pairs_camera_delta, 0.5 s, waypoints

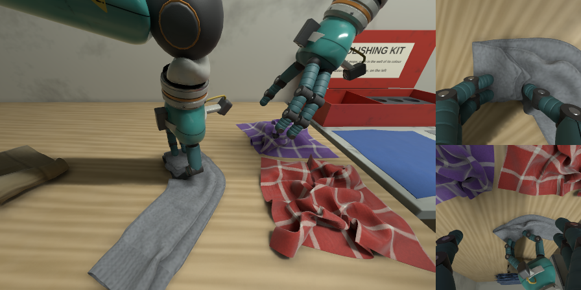R 110 -66 299, -47 74 47, 0 54 -84, 125, tips 0 -72 146, 12 71 146, -12 71 147. L -69 29 324, -17 64 75, 46 72 -52, 40, tips 0 29 146, 12 -28 147, -12 -27 146. Base. Head 0 33. Camera 1055, 0 -84 -54

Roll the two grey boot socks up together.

R: grip=-1 thumb thumb_x=+0 thumb_y=+0 thumb_z=-1 index index_x=+0 index_y=+1 index_z=+0 middle middle_x=+0 middle_y=+0 middle_z=+0 | L: position x=-15 y=-18 z=+21 rotation rx=-1.0 ry=+0.5 rz=-0.7 grip=+1 thumb thumb_x=+0 thumb_y=+1 thumb_z=+0 index index_x=+0 index_y=+0 index_z=+0 middle middle_x=+0 middle_y=+0 middle_z=+0
